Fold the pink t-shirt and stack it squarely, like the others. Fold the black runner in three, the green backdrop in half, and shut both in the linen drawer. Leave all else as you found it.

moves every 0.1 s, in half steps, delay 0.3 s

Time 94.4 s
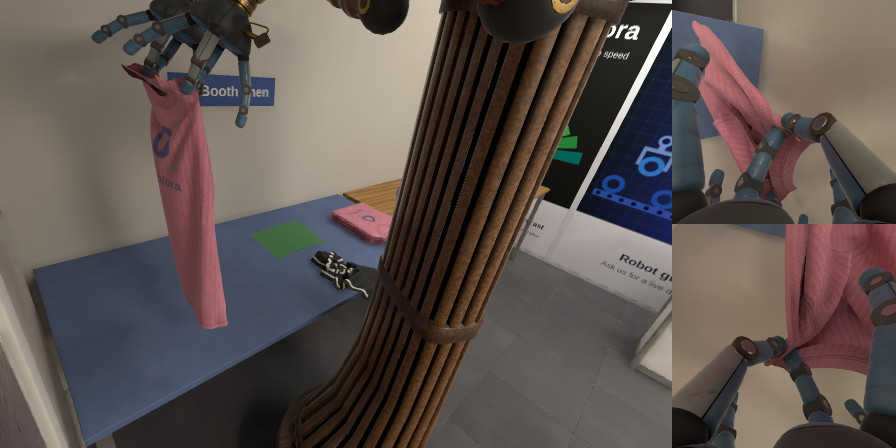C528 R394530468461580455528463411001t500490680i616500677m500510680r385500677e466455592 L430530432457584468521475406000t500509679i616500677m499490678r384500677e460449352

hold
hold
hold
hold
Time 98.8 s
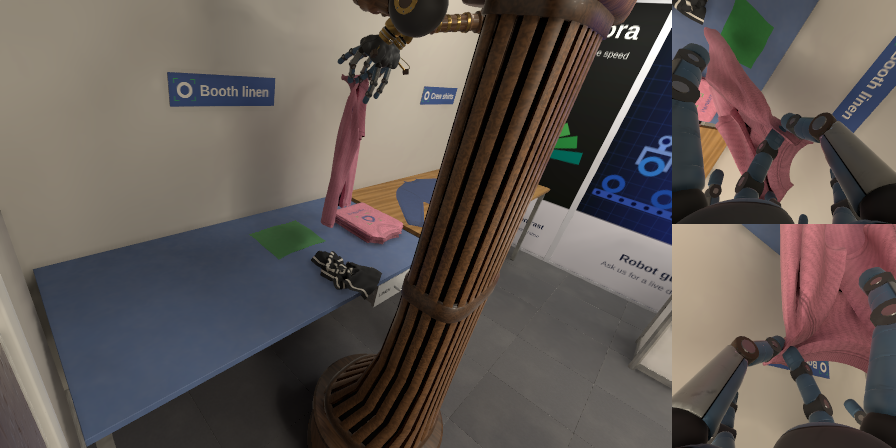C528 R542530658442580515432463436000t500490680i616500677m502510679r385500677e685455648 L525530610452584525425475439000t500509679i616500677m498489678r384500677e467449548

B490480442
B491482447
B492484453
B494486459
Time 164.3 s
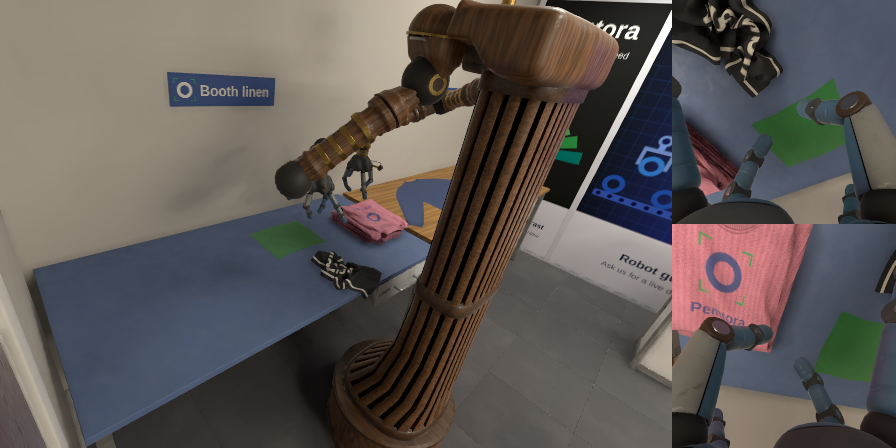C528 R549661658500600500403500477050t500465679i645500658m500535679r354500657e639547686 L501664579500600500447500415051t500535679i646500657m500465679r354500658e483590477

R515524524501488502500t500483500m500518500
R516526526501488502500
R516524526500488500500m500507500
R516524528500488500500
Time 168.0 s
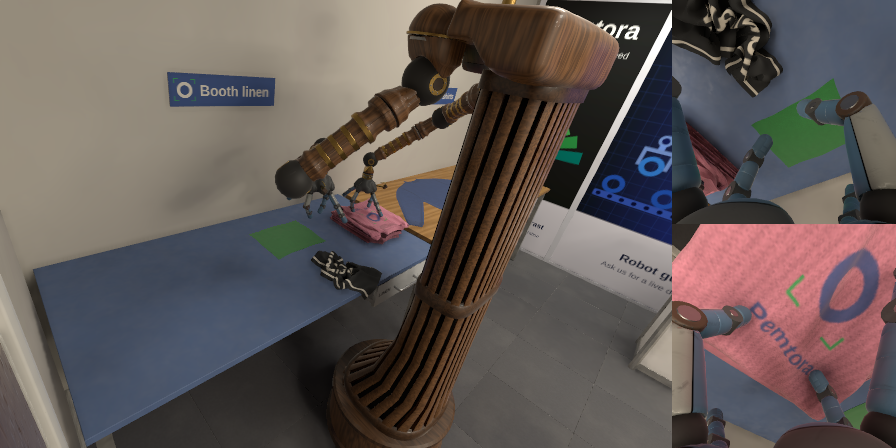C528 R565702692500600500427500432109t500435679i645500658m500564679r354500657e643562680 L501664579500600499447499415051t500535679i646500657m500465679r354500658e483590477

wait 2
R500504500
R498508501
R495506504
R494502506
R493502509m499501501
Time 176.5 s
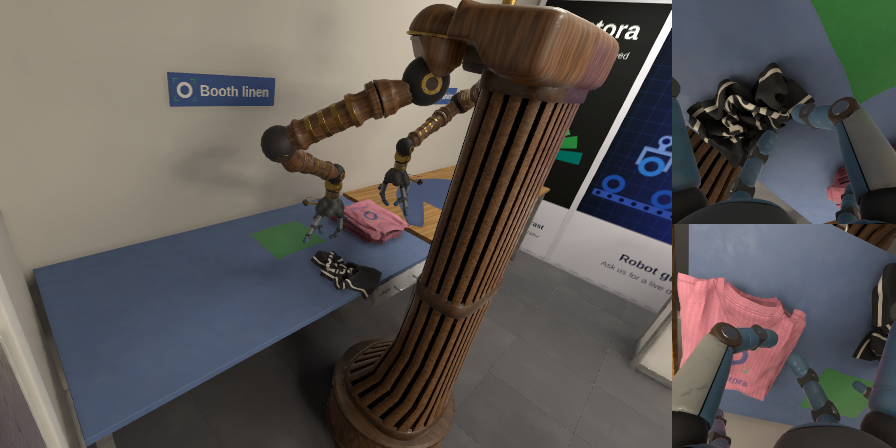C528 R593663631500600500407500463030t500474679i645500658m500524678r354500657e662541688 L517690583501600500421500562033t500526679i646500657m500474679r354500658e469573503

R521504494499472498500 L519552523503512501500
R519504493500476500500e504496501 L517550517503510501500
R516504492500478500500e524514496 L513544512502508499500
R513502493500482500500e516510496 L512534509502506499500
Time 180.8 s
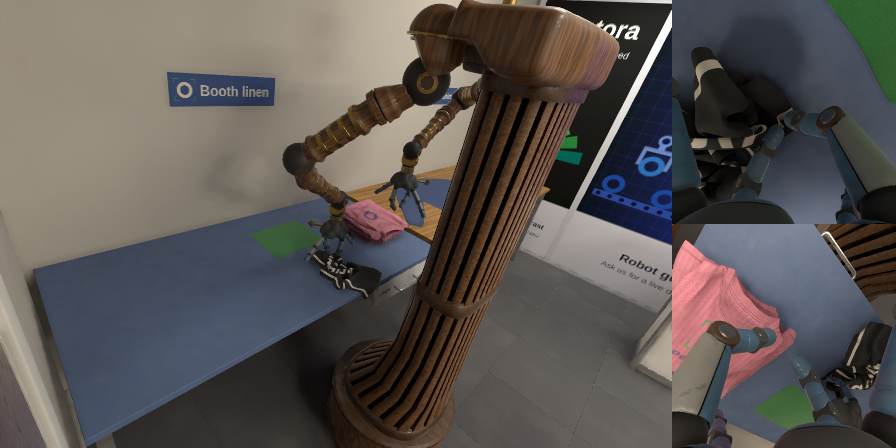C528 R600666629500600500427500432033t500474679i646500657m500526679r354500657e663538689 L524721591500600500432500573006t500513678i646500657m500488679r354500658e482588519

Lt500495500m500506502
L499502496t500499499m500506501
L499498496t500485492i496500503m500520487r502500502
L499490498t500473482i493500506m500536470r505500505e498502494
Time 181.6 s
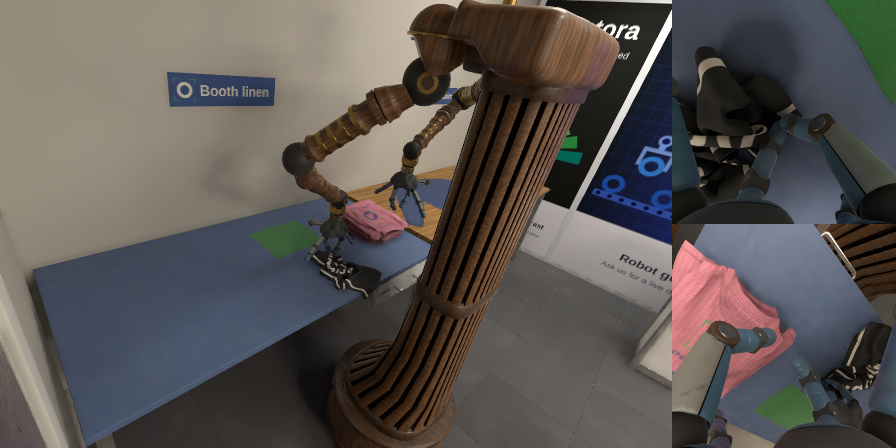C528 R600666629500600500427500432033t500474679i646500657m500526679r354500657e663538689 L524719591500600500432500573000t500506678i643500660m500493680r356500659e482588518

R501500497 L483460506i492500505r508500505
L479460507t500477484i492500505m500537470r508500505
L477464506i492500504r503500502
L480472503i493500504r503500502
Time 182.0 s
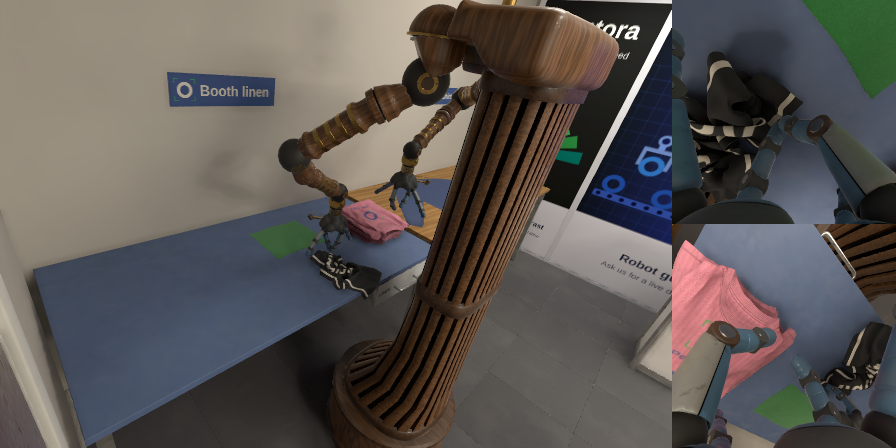C528 R600665629500600500427500432033t500474679i646500657m500526679r354500657e663538689 L523712592500600500432500573000t500505678i633500667m500493680r366500668e478584517

L487484500t500482487i491500504m500531476r508500504
L497494497t500487491i491500504m500525482r509500505
Lt500491493i491500504m500518486r509500504
Lt500495496i491500504m500513491r509500504
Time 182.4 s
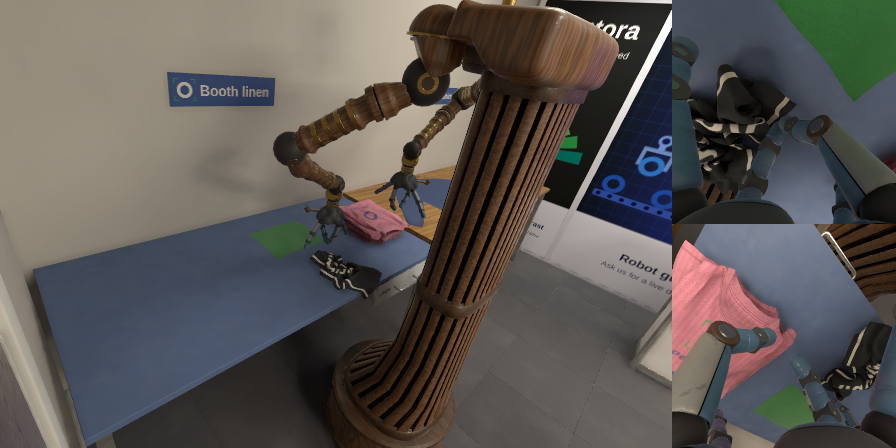C528 R600666629500600500427500432033t500474679i646500657m500526679r354500657e663538689 L518704594500600500432500573000t500505678i623500673m500492680r372500672e474579516

Lt500501499i492500503m500505496r509500504
Lt500502500i497500502m500503498r503500501
L505500496500498500500t500509501i510500496m500495499r491500496
L509500495500494500500t500519502i523500489m500483501r483500491
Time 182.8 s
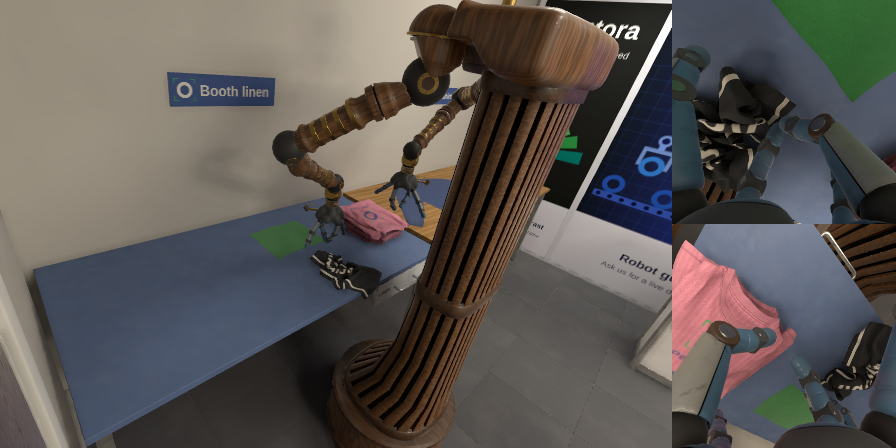C528 R600666629500600500427500432033t500474679i646500657m500526679r354500657e663538689 L517704594500600500432500573000t500505677i613500677m500491679r384500677e474579516

L512502492502492499500t500519500i531500482m500476501r475500485
L514506491502492499500t500518500i521500487m500479501r481500487
L515508488500490500500i515500488m500488500r484500489
L515510488500488500500t500505501i507500494m500496500r489500491
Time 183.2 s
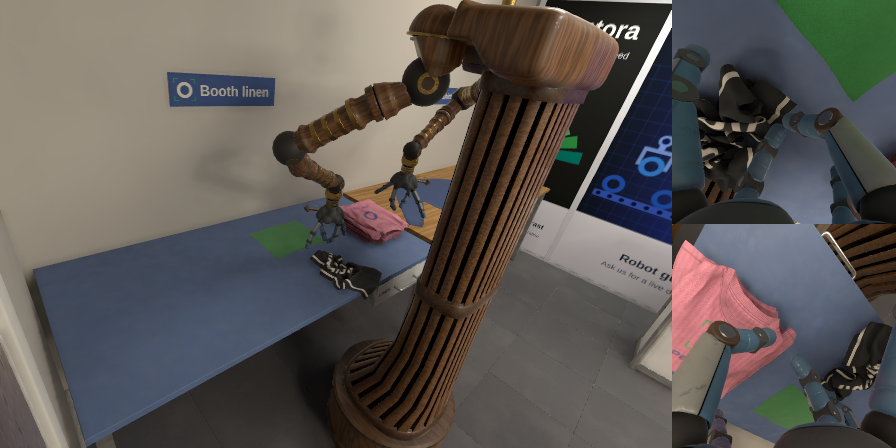C528 R600666629500600500427500432033t500474679i646500657m500526679r354500657e663538689 L518704594500600500430500572009t500515678i620500675m500487678r379500675e474579516

L516510490500488500500t500500501
L516512490500490500500m500501500
L513516489
L509518490
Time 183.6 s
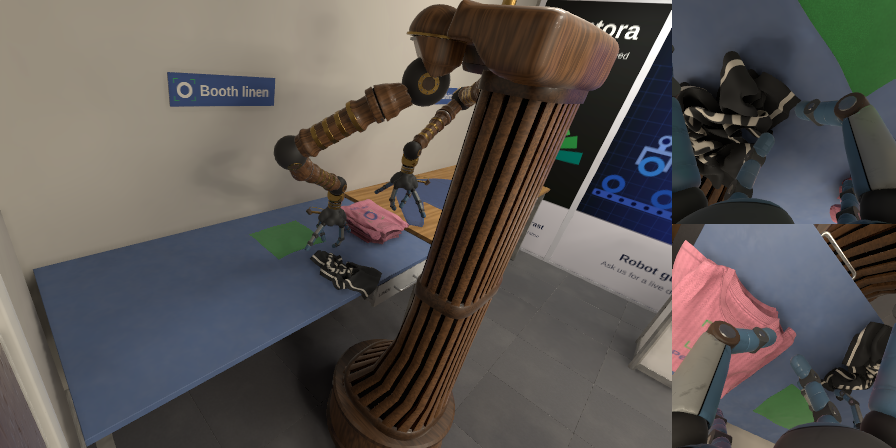C528 R600666629500600500427500432033t500474679i646500657m500526679r354500657e663538689 L522706592501600500424500565046t500533679i644500659m500468679r356500659e477583513

L508518493m500501500
L506518494t500499500
L504520494m500501500
L502520495
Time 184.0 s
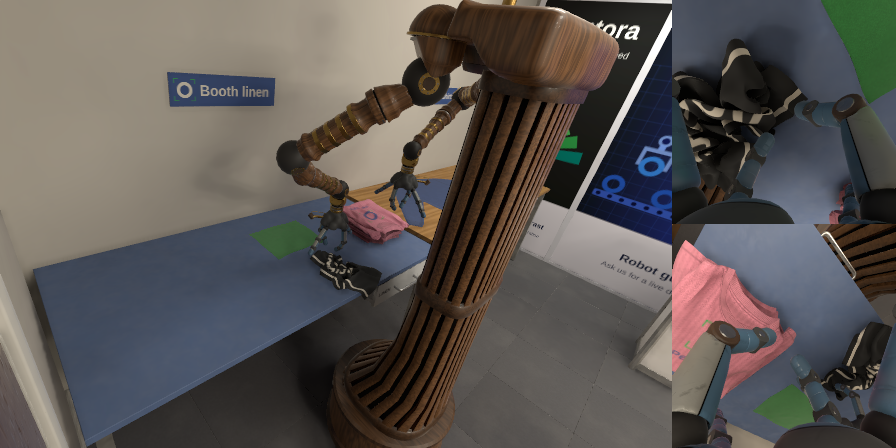C528 R600666629500600500427500432033t500474679i646500657m500526679r354500657e663538689 L524710590500600500422500563044t500531679i646500658m500468679r354500657e479586513

L501520497
L501520497
L501520497
L501520497
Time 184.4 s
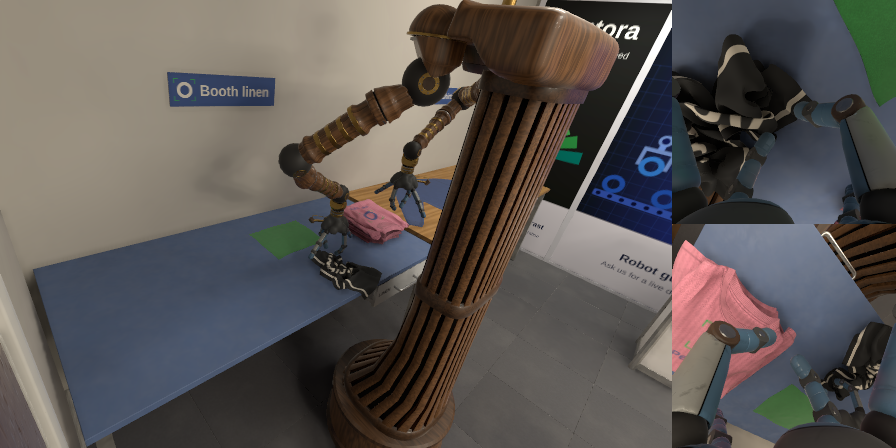C528 R600666629500600500427500432033t500474679i646500657m500526679r354500657e663538689 L525714589501600500422500563042t500531679i646500658m500469679r354500657e480588513

L499518498
L499514498
L499510498
L501508497
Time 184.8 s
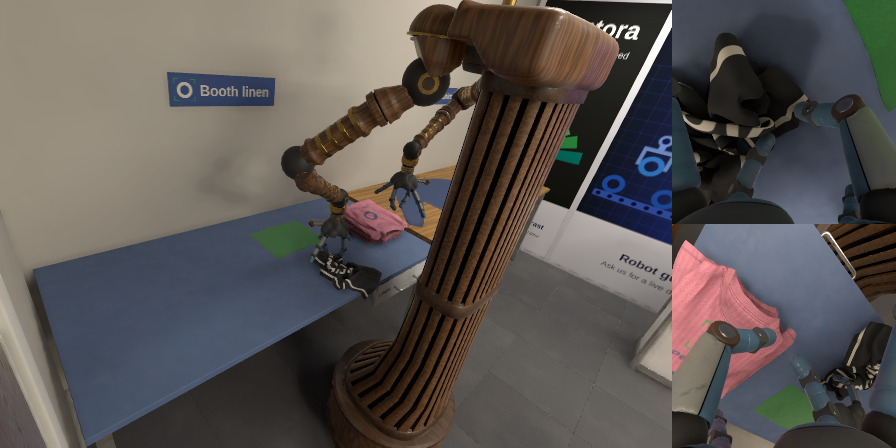C528 R600666629500600500427500432033t500474679i646500657m500526679r354500657e663538689 L525718589501600500422501563042t500530679i646500658m500469679r354500657e482590514

hold
hold
Lt500499500
Lt500495500m500503501
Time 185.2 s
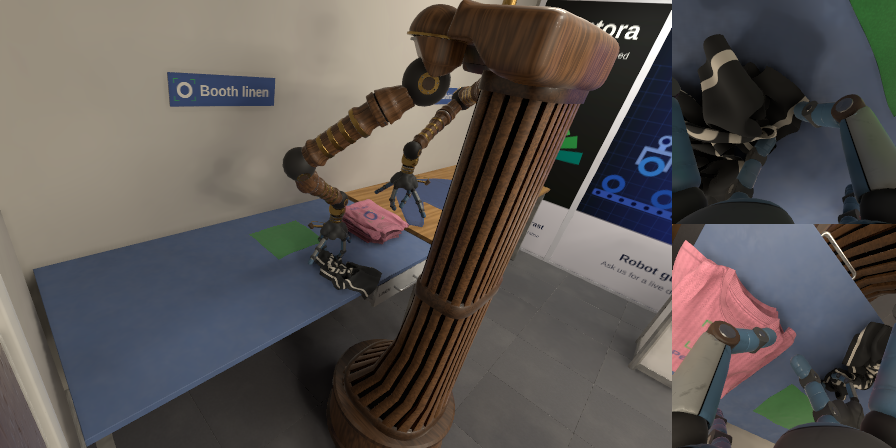C528 R600666629500600500427500432033t500474679i646500657m500526679r354500657e663538689 L525721589501600500422501563040t500530679i646500658m500471678r354500657e483591514

L502506495
L504504494t500495500m500503501
L504504494t500496500m500503501
L504504494t500496500m500503501
L504504494t500496500m500503501
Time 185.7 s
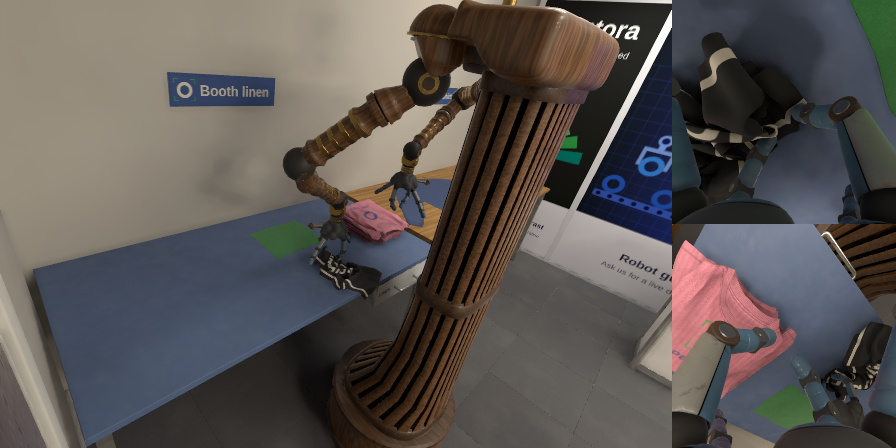C528 R600666629500600500427500432033t500474679i646500657m500526679r354500657e663538689 L525721589501600500422501563031t500525679i646500658m500475678r354500657e483591514

L504504494t500496500m500503501
L504504494t500496500m500503501
L504504494t500496500m500502501
L502504495t500496500m500502501
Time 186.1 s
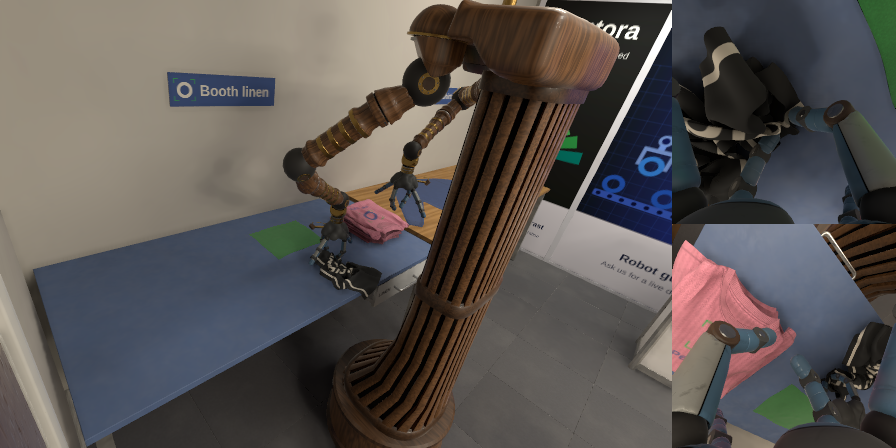C528 R600666629500600500427500432033t500474679i646500657m500526679r354500657e663538689 L526721588501600500422501563022t500521678i646500658m500479678r354500657e483591514

L502504495t500496500m500502501
L504504494t500496501m500502502
L504504494t500496501m500502502
L504504494t500496500m500502501
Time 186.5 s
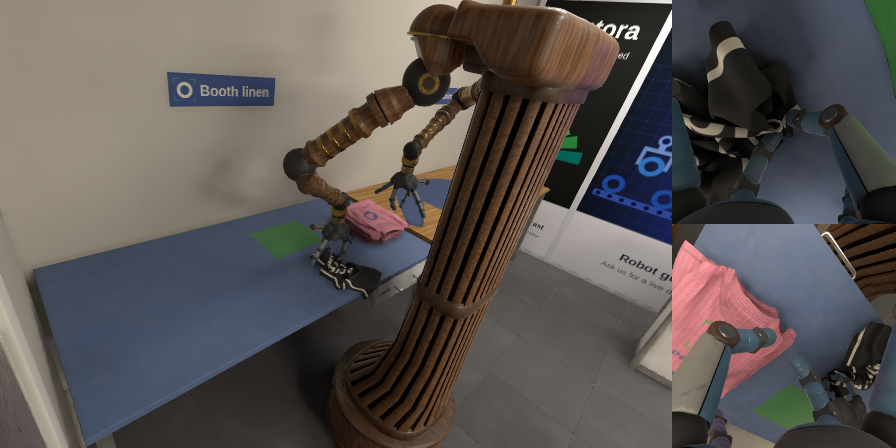C528 R600666629500600500427500432033t500474679i646500657m500526679r354500657e663538689 L527721588501600500422501563011t500515678i646500658m500485677r354500657e484591513

Lt500495500m500503501
Lt500498500m500504501
L501506496t500493496m500507496r501500501
Lt500480487i494500505m500526482r506500505
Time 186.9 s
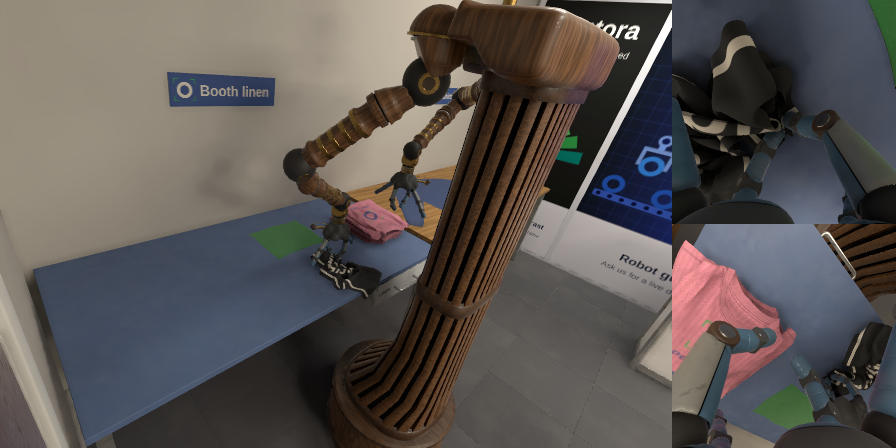C528 R600666629500600500427500432033t500474679i646500657m500526679r354500657e663538689 L528720587500600500422500563003t500511679i646500658m500488678r354500657e484591513

Lt500468477i492500506m500539467r508500506
Lt500466475i492500506m500543463r508500506
Li492500506r508500506
Li492500506r508500506
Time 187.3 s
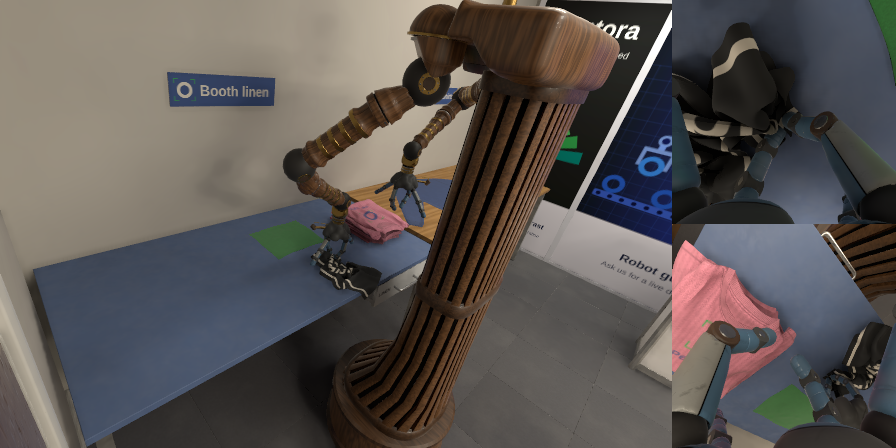C528 R600666629500600500427500432033t500474679i646500657m500526679r354500657e663538689 L528721587500600500422500563000t500510679i645500659m500490678r355500659e484591513

Li492500505r508500505
Li492500505r508500505
L501504496i492500505r508500505
L501496497i492500505r508500505
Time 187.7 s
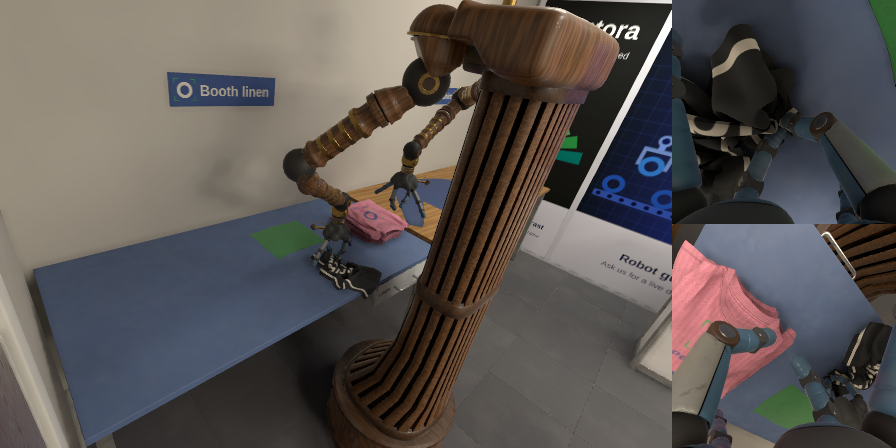C528 R600666629500600500427500432033t500474679i646500657m500526679r354500657e663538689 L528721587500600500422500563000t500509679i634500667m500491678r366500666e484591513

L500484500i491500505r508500504
L497468503i492500504r509500504
L493456505r507500503
L488448508500496500500i496500502
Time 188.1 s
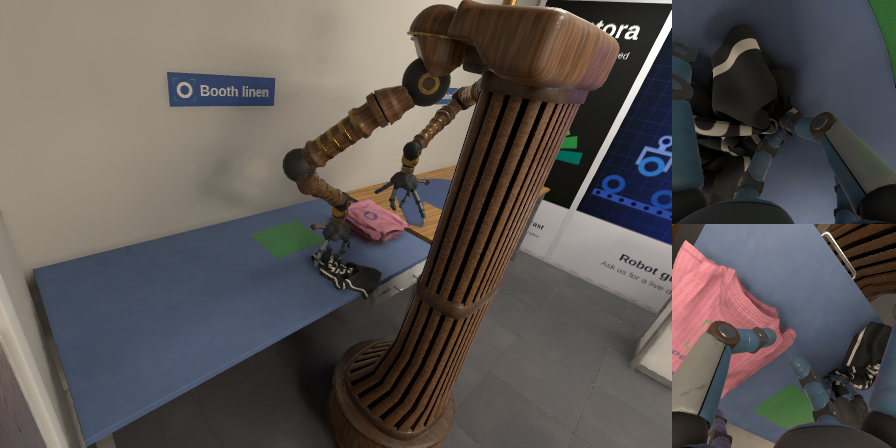C528 R600666629500600500427500432033t500474679i646500657m500526679r354500657e663538689 L528720587500600500422500563000t500509679i625500673m500491678r375500672e483591513

L484442510500490500500i498500501
L474440511500488500500
L467440510500486500500
L460442508500484500500
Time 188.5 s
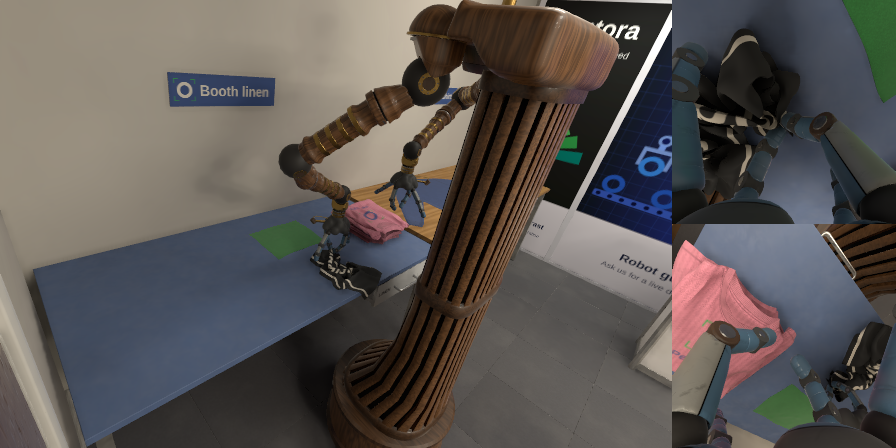C528 R600666629500600500427500432033t500474679i646500657m500526679r354500657e663538689 L526712589500600500421500562000t500509679i617500677m500491678r384500676e480587512

L461446503498486501500
L461452499500486500500
L466458493499484498500
L466464489500478500500e493492469
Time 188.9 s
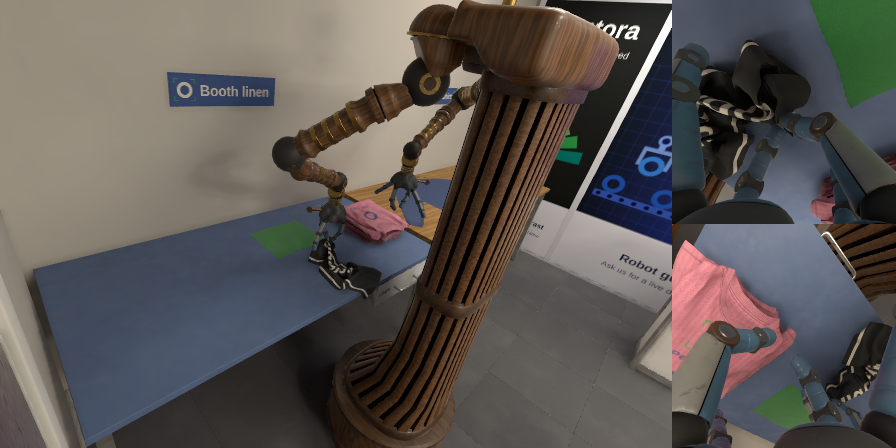C528 R600666629500600500427500432033t500474679i646500657m500526679r354500657e663538689 L518697591500600501415500552000t500509679i616500677m501491678r384500677e473580508

L467468484500472500500
L467470478500470500500
L465470474500470500500
L463474473498470501500
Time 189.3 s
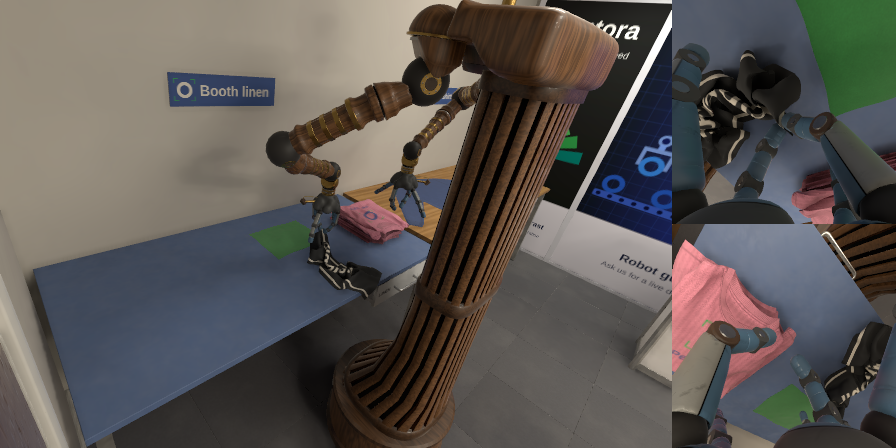C528 R600666629500600500427500432033t500474679i646500657m500526679r354500657e663538689 L511689591500600501409500541000t500509679i616500677m501491678r384500677e471577503

L462476471498470501500
L459478470500472500500
L459480468500472500500
L459486464500470500500
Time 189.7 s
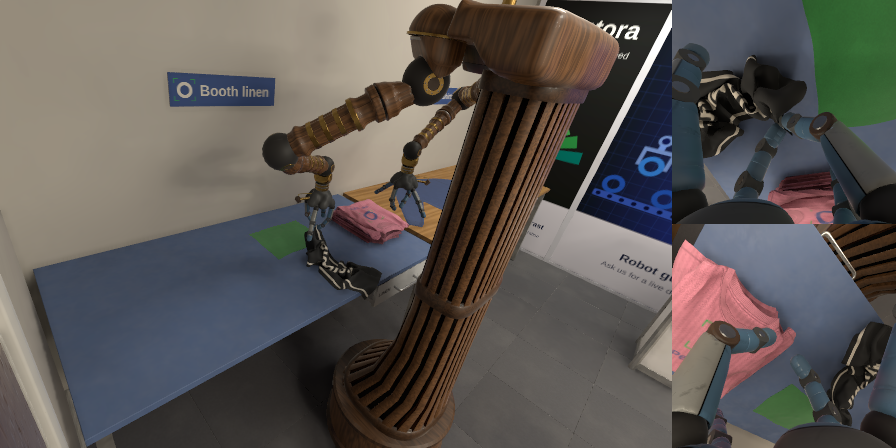C528 R600666629500600500427500432033t500474679i646500657m500526679r354500657e663538689 L503683586500600501402500519000t500509679i616500677m501491678r384500677e470576493

L461490461500470500500
L461494461500474500500
L461498463498478501500
L461500461498482501500
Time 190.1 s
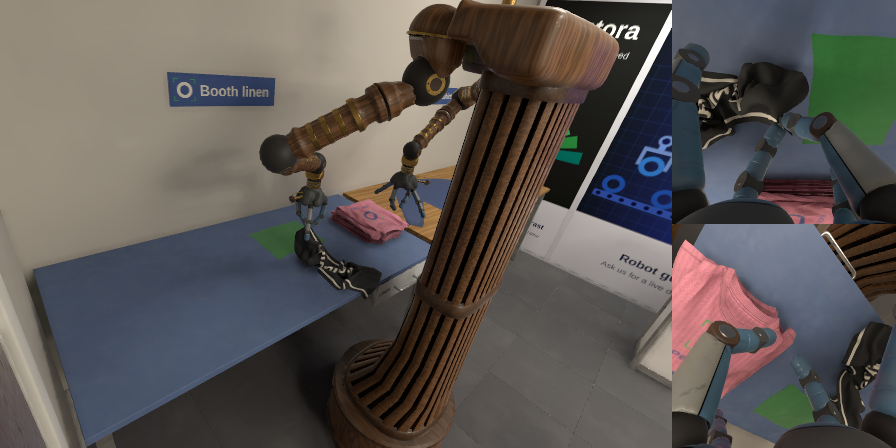C528 R600666629500600500427500432033t500474679i646500657m500526679r354500657e663538689 L493678578500600501400500494000t500509679i616500677m502491678r384500677e471575479

L460500459498484501500
L459500457500484500500
L461500457500484500500
L460502455500484500500
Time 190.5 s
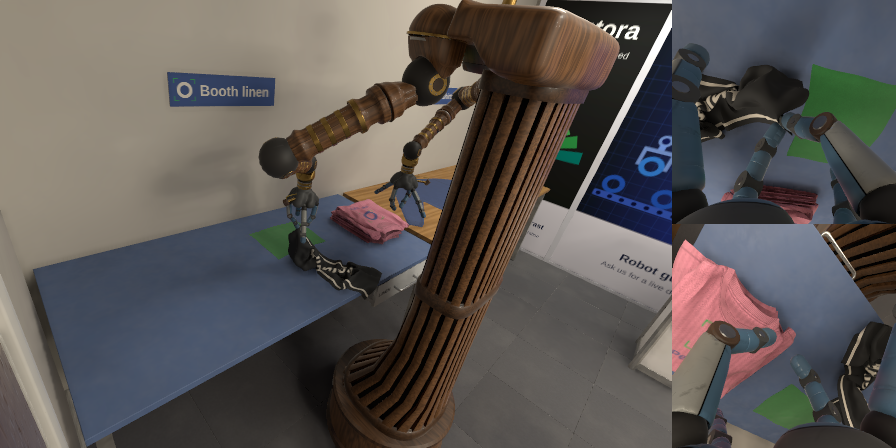C528 R600666629500600500427500432033t500474679i646500657m500526679r354500657e663538689 L485678571500600500402500479000t500509679i616500677m502491678r384500677e472574472

L459502455500484500500
L456504454500482500500
L455506452501482502500
L456508450501484502500
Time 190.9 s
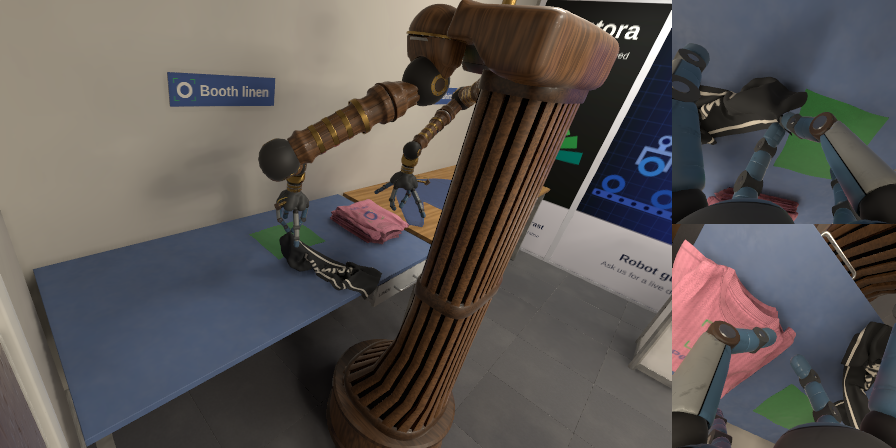C528 R600666629500600500427500432033t500474679i646500657m500526679r354500657e663538689 L476679561500600500406500467000t500509679i616500677m502491678r384500677e474572463

L458508449498484501500
L462510452498486501500
L466510459500488500500
L474508469500490500500
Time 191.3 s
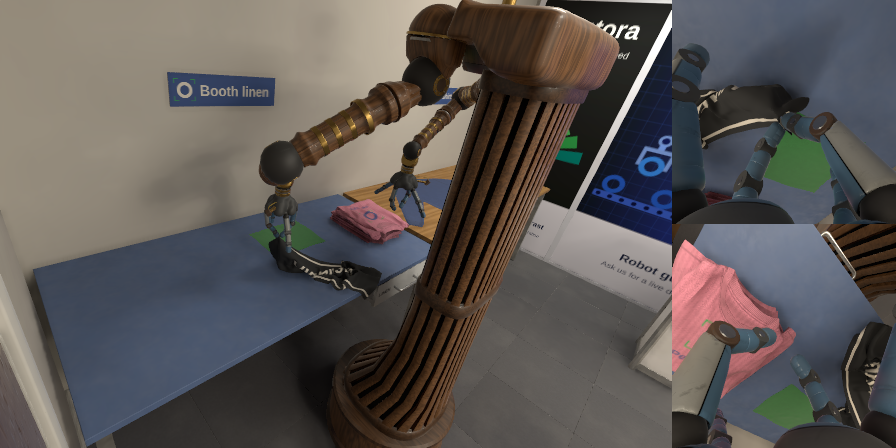C528 R600666629500600500427500432033t500474679i646500657m500526679r354500657e663538689 L466680551500600501411500455000t500509679i616500677m503491678r384500677e477571454

L483506476501492502500
L493502487
hold
hold
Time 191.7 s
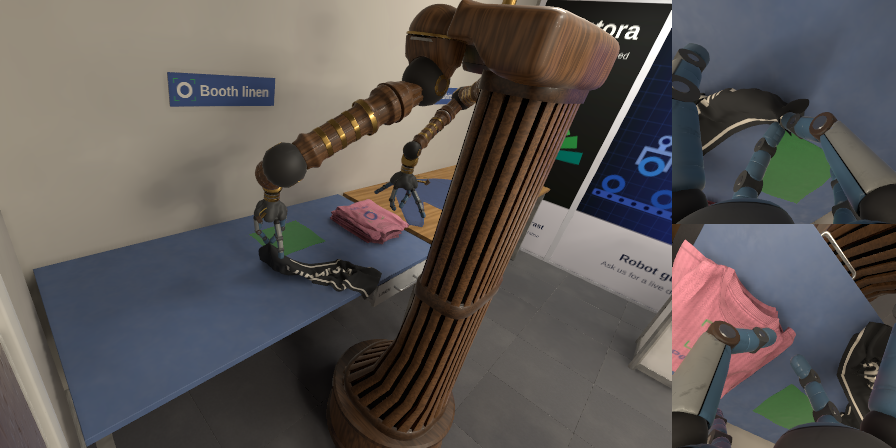C528 R600666628500600500427500432033t500474679i646500657m500526679r354500657e663538689 L457683542500600500416500446000t500509679i616500677m503491678r384500677e480570448

hold
hold
hold
L504498501
hold
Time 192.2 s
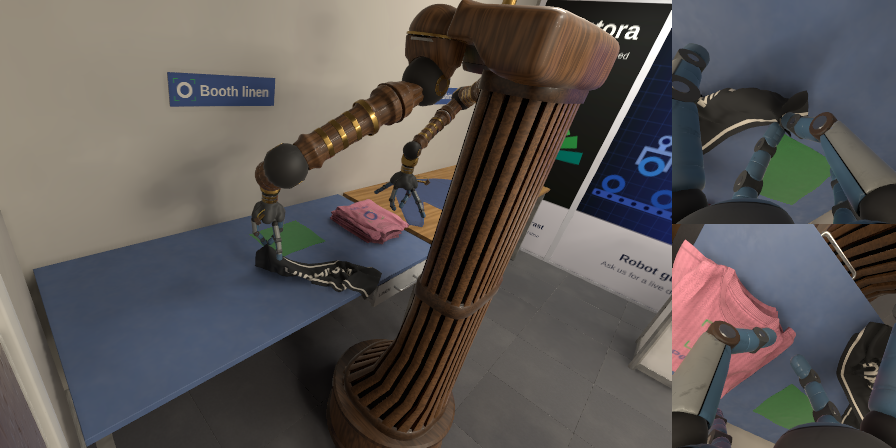C528 R600666628500600500427500432033t500474679i646500657m500526679r354500657e663538689 L457683541500600500416500446000t500509679i616500677m503491678r384500677e480570448

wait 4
B500503500
B500510500
B499518500
B498526500
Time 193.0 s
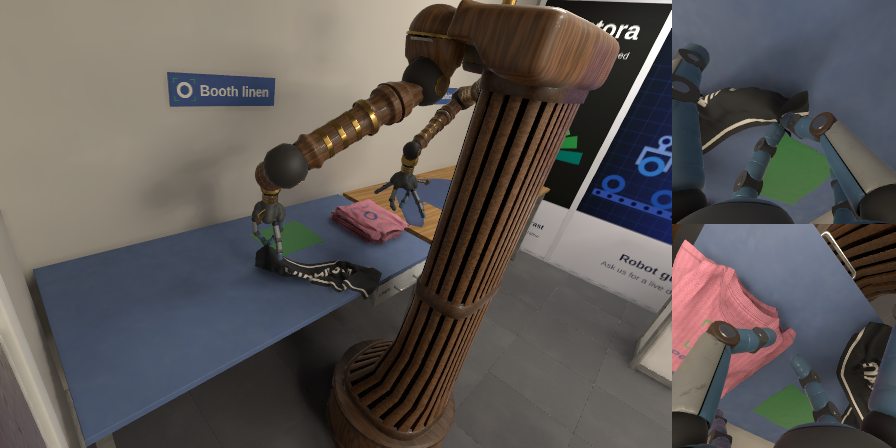C528 R600666628500600500427500432033t500474679i646500657m500526679r354500657e663538689 L457683541500600500416500446000t500509679i616500677m503491678r384500677e480570448

B498533501
B498540501
B498546500
B498551500
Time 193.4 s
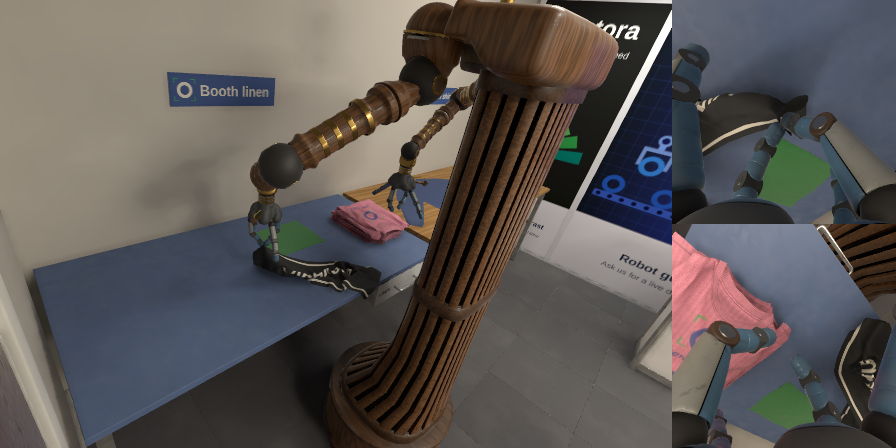C528 R594666623499600500427499432033t500474679i646500657m500526679r354500657e655538681 L451683535499600500416499446000t500509679i616500677m503491678r384500677e473570439

B498555500
B497557501
B497559501
B497561501
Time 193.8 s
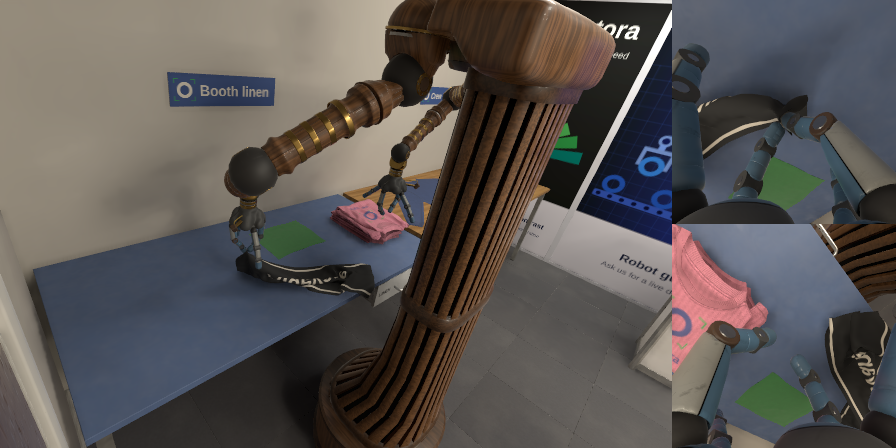C528 R579666607500600500427500432033t500474679i646500657m500526679r354500657e640538665 L436683519499600500416500445000t500509679i616500677m503491678r384500677e457570424

B497561500
B497559500
B497556500
B498553501
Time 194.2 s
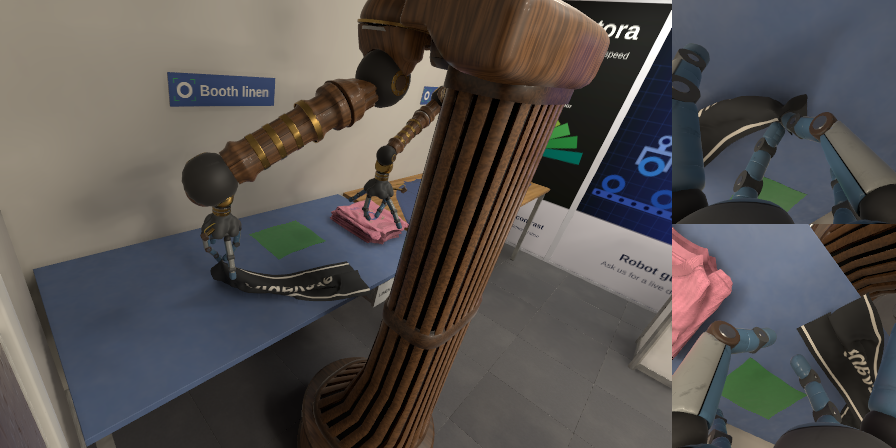C528 R563666590500600500427500432033t500474679i646500657m500526679r354500657e626538651 L420683502499600500416500445000t500509679i616500677m503491678r384500677e444570409

B498549501
B498543500
B498537500
B498530500
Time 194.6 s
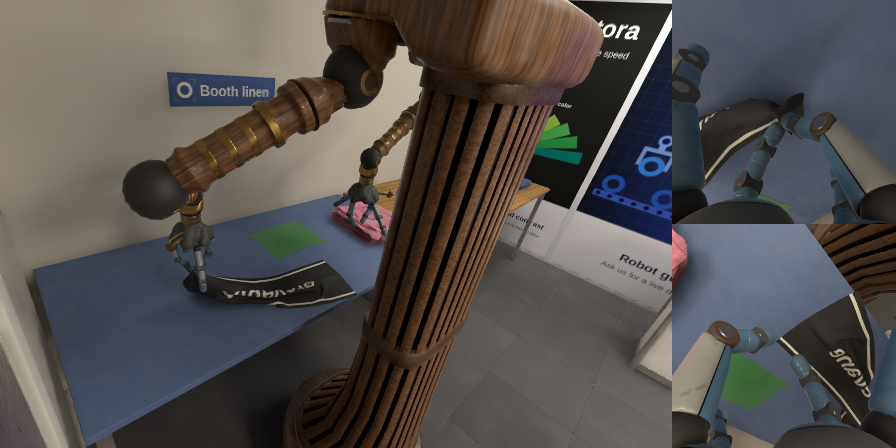C528 R545665572500600500427500432033t500474679i646500657m500526679r354500657e608538633 L403683484500600501416500445000t500509679i616500677m503491678r384500677e427570391

B499523500
B500515500
hold
hold
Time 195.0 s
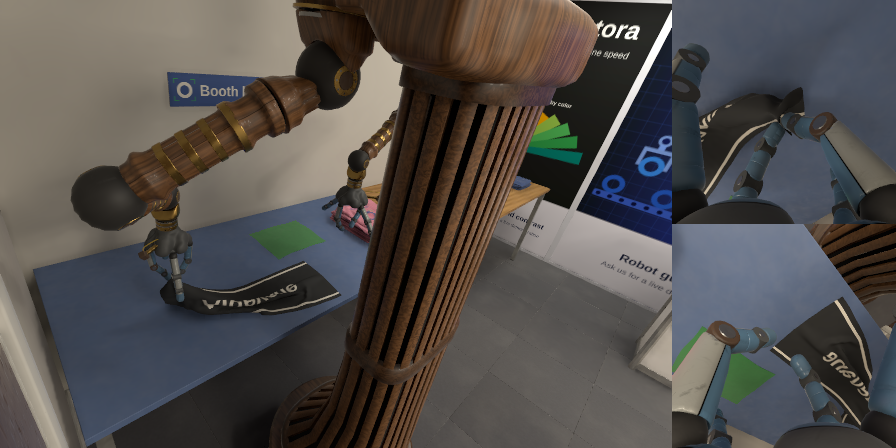C528 R534665560500600500427500432033t500474679i646500657m500526679r354500657e597538621 L391683472500600501416500445000t500509679i616500677m503491678r384500677e415570379

hold
hold
hold
hold
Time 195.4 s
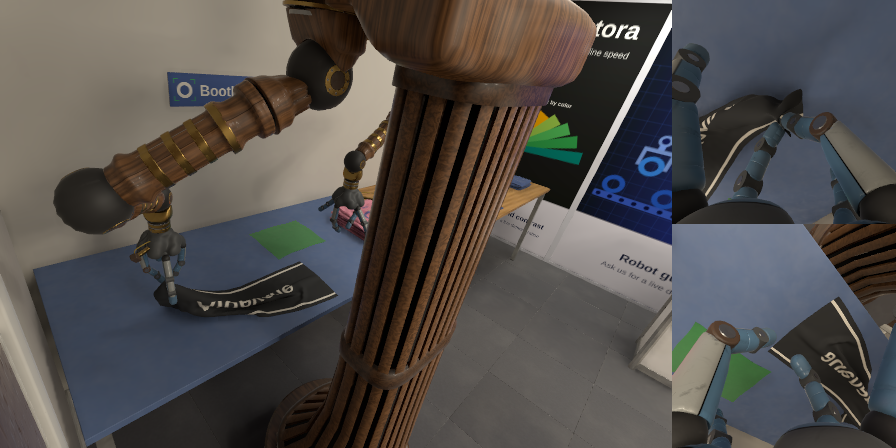C528 R531666558500600500427500432033t500474679i646500657m500526679r354500657e594538618 L388683469500600501416500445000t500509679i616500677m503491678r384500677e412570376

hold
hold
hold
hold
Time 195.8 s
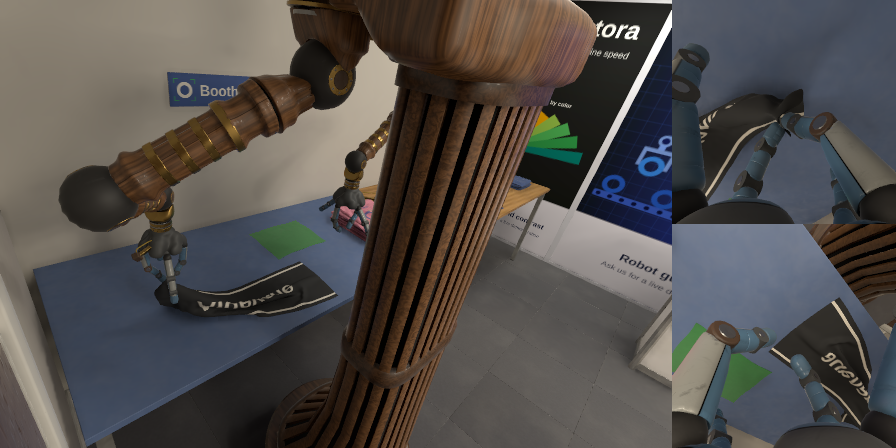C528 R532666558500600500427500432033t500474679i646500657m500526679r354500657e594538618 L389683469499600500416500445000t500509679i616500677m503491678r384500677e412570376

hold
hold
hold
L499504498
